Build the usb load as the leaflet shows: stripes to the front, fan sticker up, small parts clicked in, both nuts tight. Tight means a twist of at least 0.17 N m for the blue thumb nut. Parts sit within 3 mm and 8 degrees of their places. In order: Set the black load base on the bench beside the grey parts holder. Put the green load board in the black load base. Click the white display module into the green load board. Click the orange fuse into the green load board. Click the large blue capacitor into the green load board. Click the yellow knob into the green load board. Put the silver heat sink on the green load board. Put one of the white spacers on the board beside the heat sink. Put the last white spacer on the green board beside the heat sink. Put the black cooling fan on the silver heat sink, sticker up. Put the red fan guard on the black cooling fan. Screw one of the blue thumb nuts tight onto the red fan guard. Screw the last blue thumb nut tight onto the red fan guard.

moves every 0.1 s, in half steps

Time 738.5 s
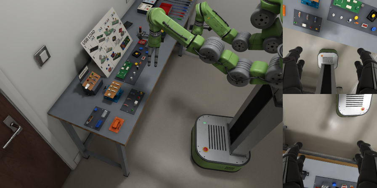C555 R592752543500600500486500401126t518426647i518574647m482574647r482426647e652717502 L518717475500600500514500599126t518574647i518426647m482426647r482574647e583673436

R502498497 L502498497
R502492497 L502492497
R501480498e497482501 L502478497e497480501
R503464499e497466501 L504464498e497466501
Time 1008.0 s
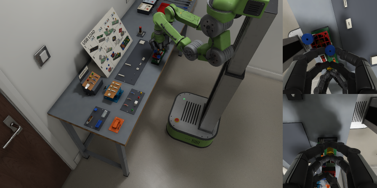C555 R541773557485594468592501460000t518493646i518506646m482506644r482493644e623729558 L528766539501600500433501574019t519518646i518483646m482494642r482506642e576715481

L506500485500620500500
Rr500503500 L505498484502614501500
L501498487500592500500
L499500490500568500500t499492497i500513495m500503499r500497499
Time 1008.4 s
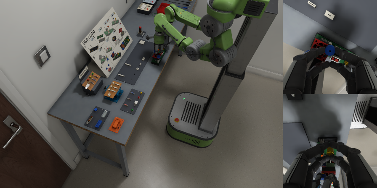C555 R541773557485594468592501460000t518493646i518506646m482506644r482493644e623729558 L529766536500600500493500600019t519517646i518483646m482494642r482506642e578712478

L499500495500540500500t500497500i500505499m500501500r500499500
Rm500496500 Lt500501500i500499500m500499500r500501500
L498500503500484500500t500501500i500499500m500499500r500501500
L498500508500452500500t500502500i500499500m500498500r500502500
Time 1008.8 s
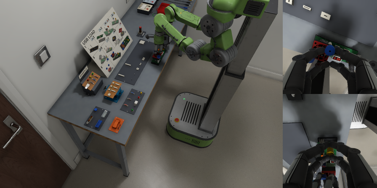C555 R541773557485594468592501460000t518493646i518506646m482506645r482492645e623729558 L529766536500600500502500600023t519519647i518480647m482492642r482508643e578711478

L496500514500418500500t500502500i500498500m500497500r500503500
L495502516500394500500t500503499i500497499m500496500r500504500
L493500517500384500500t500501499i500497499r500503500
L489500515500382500500t500501500i500498500m500494502r500506502
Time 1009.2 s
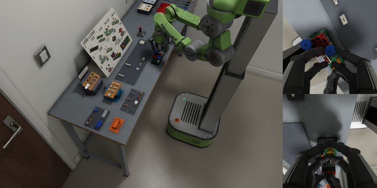C555 R541773557485594468592501460000t518493646i518506646m482506645r482492645e623729558 L528766539500600500434500576028t519522646i518478646m482489643r482511643e577715480

L486500512500382500500m500492503r500508503
L483502509498382499500m500491503r500509503
L481500505500382500500t500501500m500493502r500507502
L480500502500380500500m500495501r500505501
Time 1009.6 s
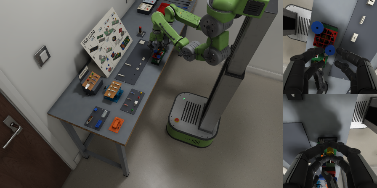C555 R541773557485594468592501460000t518493646i518506646m482506645r482493645e623729558 L525766541500600500400500502030t519523646i518477647m482479646r482521646e574718483

L480500498500380500500m500497501
L482500494500382500500
L483500490500382500500
L486502487498382499500
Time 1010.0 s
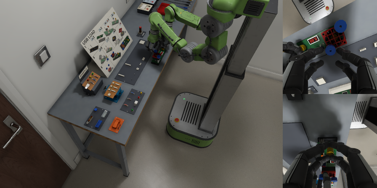C555 R541773557485594468592501460000t518493646i518506646m482506645r482493645e623729558 L521766539500600500432500427030t519523646i518477647m482477647r482522646e572722484

L489500484498382499500
L491500483500382500500
L495500481500382500500
L499502481500382500500
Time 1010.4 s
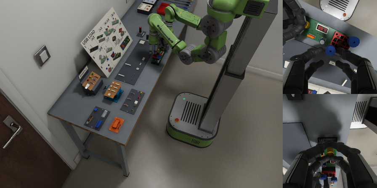C555 R541773557485594468592501460000t518493646i518506646m482506645r482493645e623729558 L520766536500600500497500400030t519523646i518477647m482477647r482522646e571725483

L503500483500382500500e507510492
L506500485498386499500e508504491
L507500488498408499500e507500492
Re503504499 L507502492500434500500t500498500i500503500m500503500r500498500e510496492
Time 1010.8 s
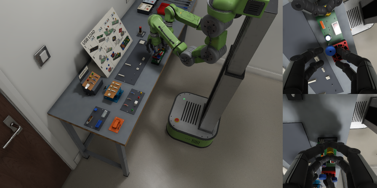C555 R541773557485594468592501460000t518493646i518506646m482506645r482492645e623729558 L521766533500600500572500430030t519523646i518477647m482477647r482522646e573727482

L505500496500460500500t500496500i500505500m500505500r500496500
L502500497500478500500i500505500
Lt500496500i500505500m500505500r500496500
Lt500501500i500504500m500504500r500496500
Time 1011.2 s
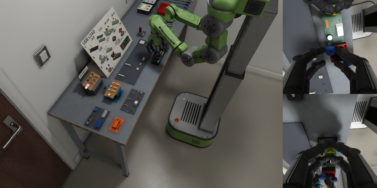C555 R541773557485594468592501460000t518493646i518506646m482506645r482493645e623729558 L522766532500600500581500441022t519520647i518481647m482483647r482518646e574726481

Lt500499500i500502499m500501500r500500501
L500502500t500495498i500507497m500506497r500495498
L500502500500504500500t500490497i500513495m500511495r500489496
L496500502500526500500t500488496i500517494m500514494r500486494
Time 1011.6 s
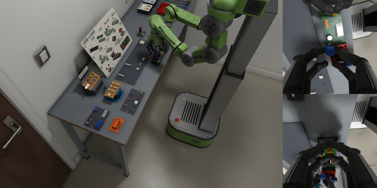C555 R541773557485594468592501460000t518493646i518506646m482506645r482493645e623729558 L522766532500600500579500439020t519518646i518483646m482491643r482511644e574727481

L493500505500552500500
L491500511500582500500t500488496i500518494m500506498r500494498
L492500514500604500500
L493500517500616500500
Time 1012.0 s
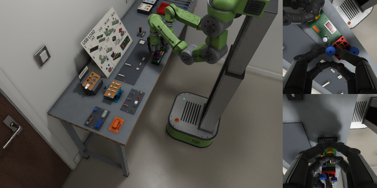C555 R541773557485594468592501460000t518493646i518506646m482506645r482493645e623729558 L521766535500600500530500405019t519518646i518483647m482495642r482507643e572724482

L495500516500618500500i500517493
L499500518500618500500
L503500518500618500500
L507500516501618498500
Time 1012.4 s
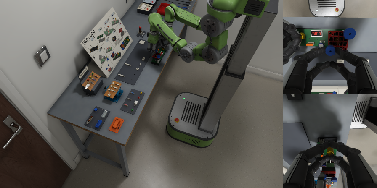C555 R541773557485594468592501460000t518493646i518506646m482506645r482492645e623729558 L521766538500600499459500409019t519518646i518483647m482495642r482507643e572721484

L508500514501618498500
L512500512502620501500
L514500508502620501500
L516500505500618500500
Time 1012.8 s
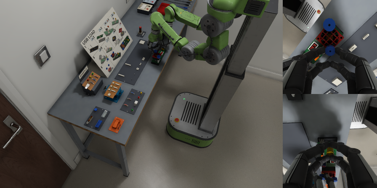C555 R541773557485594468592501460000t518493646i518506646m482505645r482492645e623729558 L523766540500600500405500469019t519518646i518483647m482495642r482507643e573718484

L515500502500618500500
L515500497500618500500
L515500495501618498500
L514500492501618498500
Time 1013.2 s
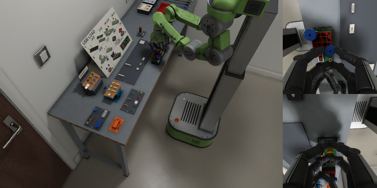C555 R541773557485594468592501460000t518493646i518506646m482505645r482492645e623729558 L527766540500600500413500549019t519518646i518482647m482495642r482507643e575715482

L512500488500618500500
L508500486502618501500
L506500485500614500500
L503500488500594500500
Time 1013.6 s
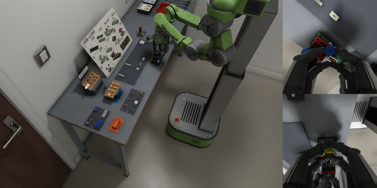C555 R541773557485594468592501460000t518493646i518506646m482505645r482492645e623729558 L529766536500600500485500599019t519517646i518482647m482495642r482507643e578712479

L501500491500568500500t499492497i501514495m500504498r500496498
L499500495501540498500t500497499i500505498m500501499r500499499
Lt500501500i500499500m500499500r500501500
L500500504500484500500t500501500i500499500m500499500r500501500
